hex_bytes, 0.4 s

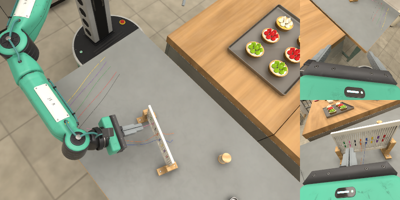R 12 715 198, 85 39 36, 38 0 -92, 1. L 134 693 756, -17 65 -74, -98 -4 19, 110. Camera 828, 6 92 39, 100 -7 0

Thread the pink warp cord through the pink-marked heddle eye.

828805891800800800F40800800800800800800000
